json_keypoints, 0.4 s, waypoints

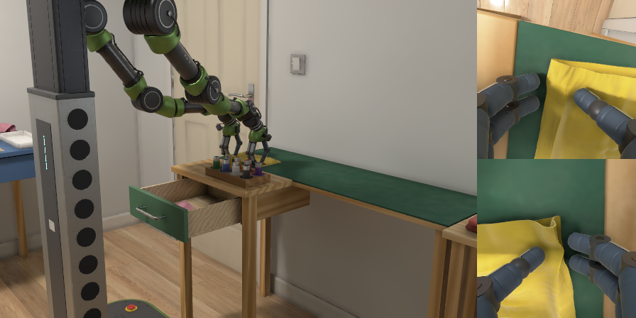R 720 10 800, 1 0 -100, -100 3 -1, 22, tips 0 -20 146, 12 19 146, -12 19 146. L 715 184 800, 1 0 -100, 99 12 1, 32, tips 0 25 145, 12 -24 147, -12 -23 146. Base. Camera -716 -1579 1337, 62 75 -24, 77 -64 0
{"right": {"points": [718.7, 10.7, 919.8, 741.1, 9.7, 800.0, 699.3, 11.1, 799.5], "thumb": [0.0, -19.7, 145.5], "index": [11.5, 19.2, 146.2], "middle": [-11.5, 19.1, 146.3]}, "left": {"points": [713.5, 184.1, 919.7, 740.5, 187.3, 800.0, 689.1, 180.9, 799.5], "thumb": [0.0, 25.2, 145.3], "index": [11.5, -24.1, 146.5], "middle": [-11.5, -23.4, 146.3]}, "base": [0.0, 0.0, 0.000]}

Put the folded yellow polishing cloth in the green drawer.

{"right": {"points": [720.2, 9.5, 912.3, 741.5, 9.1, 792.4, 699.6, 10.3, 792.3], "thumb": [0.0, -19.8, 145.5], "index": [11.5, 19.3, 146.5], "middle": [-11.5, 19.2, 146.6]}, "left": {"points": [713.8, 184.5, 912.6, 740.4, 187.0, 792.8, 689.2, 180.6, 792.4], "thumb": [0.0, 25.3, 145.2], "index": [11.5, -24.2, 146.4], "middle": [-11.5, -22.8, 146.3]}, "base": [0.4, -0.8, 0.000]}
